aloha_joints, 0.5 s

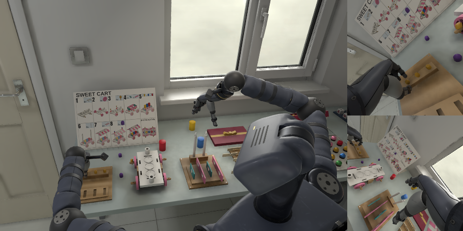R joints 111 49 -82 106 82 -84 49, 540 -180 312, 0 0 -100, 99 17 0, 96, tips 15 -12 123, 21 106 124, 4 106 125, -13 107 122, -28 104 102. L joints 75 35 -74 55 72 -48 -1, 751 286 43, 8 7 -99, -94 33 -5, 14, tips 15 -27 124, 15 -67 126, 7 -44 74, -9 -40 66, -21 -39 59. Torso joints 576. Base. Camera -158 381 868, 73 -43 -53, -50 -87 2
[1.303, 0.616, -1.296, 0.960, 1.248, -0.843, -0.017, 0.15, 0.015, -0.027, 0.124, 0.015, -0.067, 0.126, 0.007, -0.044, 0.074, -0.009, -0.040, 0.066, -0.021, -0.039, 0.059, 1.943, 0.855, -1.437, 1.858, 1.438, -1.466, 0.854, 1.00, 0.015, -0.012, 0.123, 0.021, 0.106, 0.124, 0.004, 0.106, 0.125, -0.013, 0.107, 0.122, -0.028, 0.104, 0.102, 0.576, 0.000, 0.000, 0.000]

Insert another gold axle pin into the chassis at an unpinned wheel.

[1.304, 0.617, -1.295, 0.960, 1.249, -0.844, -0.019, 0.06, 0.015, -0.033, 0.124, 0.016, -0.059, 0.126, 0.007, -0.044, 0.074, -0.010, -0.040, 0.066, -0.021, -0.039, 0.059, 1.943, 0.855, -1.437, 1.857, 1.438, -1.466, 0.853, 1.00, 0.015, -0.012, 0.123, 0.021, 0.106, 0.124, 0.004, 0.106, 0.125, -0.013, 0.107, 0.122, -0.028, 0.104, 0.102, 0.576, 0.000, 0.000, 0.000]
